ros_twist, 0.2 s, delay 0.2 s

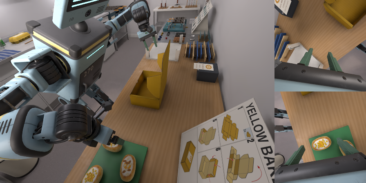R 420 -374 90, 5 34 -94, 99 -10 1, 108. L 428 255 184, 28 13 -95, -85 -42 -31, 50. Base. Camera 645 -554 533, -31 68 -67, 94 33 -9

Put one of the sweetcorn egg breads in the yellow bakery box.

right_twist: {linear: {x: 0.000, y: 0.000, z: 0.000}, angular: {x: 0.00, y: 0.00, z: 0.00}}
right_gripper: {position: 0.108}
left_twist: {linear: {x: 0.000, y: 0.000, z: 0.000}, angular: {x: 0.00, y: 0.00, z: 0.00}}
left_gripper: {position: 0.050}
cmd_vel: {linear: {x: 0.000, y: 0.000}, angular: {z: 0.00}}
